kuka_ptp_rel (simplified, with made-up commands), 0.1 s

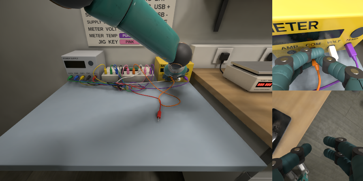R joints 74 84 -58 107 -101 98 -21, 450 -421 233, 14 -31 -94, -51 -84 20, 19, tips 0 -19 146, 12 18 147, -12 17 147. L joints 89 15 -112 44 -132 38 11, 732 70 44, 78 7 -63, 16 -98 8, 0, tips 0 4 143, 12 2 142, -12 -15 148. Torso joints 488. Base. Head 24 31. Camera 189 36 269, 78 35 -51, 41 -91 0

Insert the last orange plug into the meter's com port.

R: PTP_REL {A1 -0.10, A2 0.14, A3 0.02, A4 0.01, A5 0.03, A6 -0.14, A7 -0.10}
R: GRIP(19.4)
L: PTP_REL {A1 -0.03, A2 0.29, A3 0.11, A4 0.48, A5 -0.70, A6 -0.19, A7 1.05}
